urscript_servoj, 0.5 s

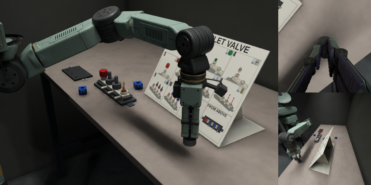R joints 15 111 94 76 69 91 -42, 577 -481 939, 1 -1 -100, -74 -67 0, 12. Torso joints 619. Base. Camera 84 -993 1391, 49 76 -44, 83 -55 -2
servoj([0.2576, 1.9392, 1.6473, 1.3229, 1.2019, 1.5838, -0.7349])
rq_move(230)
set_torso([0.619])
set_base([0.000, 0.000, 0.0000])

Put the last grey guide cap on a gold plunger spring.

servoj([-0.1077, 1.9492, 1.4410, 1.6573, 1.1826, 1.6556, -1.5007])
rq_move(255)
set_base([0.000, 0.000, -0.0001])
